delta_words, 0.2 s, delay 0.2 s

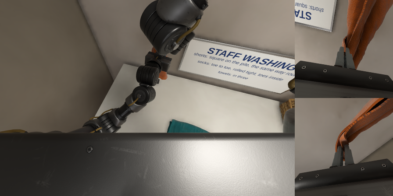R 60 231 498, -10 15 98, -44 88 -17, 7. L 87 403 465, 41 22 89, -91 0 42, 3. Base. Head 0 63. Camera 818, 0 89 45, 100 0 0

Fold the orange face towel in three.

R right 0 tipaway 0 close 1 L right 0 tipaway 0 open 1 B500500500 E499500
